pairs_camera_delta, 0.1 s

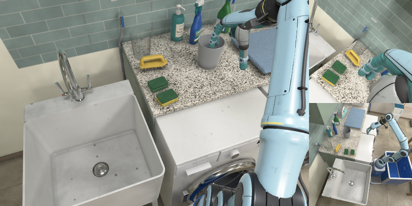R 225 -154 718, 1 65 76, -51 -65 56, 111, tips 18 -10 148, 28 118 150, 7 121 149, -12 48 79, -25 46 71. Camera 1223, -1 -65 -76

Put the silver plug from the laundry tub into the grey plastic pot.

position x=-26 y=+11 z=+30 rotation rx=+2.1 ry=-5.6 rz=-3.8 grip=-19 thumb thumb_x=+0 thumb_y=+11 thumb_z=+0 index index_x=+0 index_y=-10 index_z=+0 middle middle_x=+0 middle_y=-10 middle_z=+0 ring ring_x=+0 ring_y=+0 ring_z=+1 little little_x=+1 little_y=+0 little_z=+0
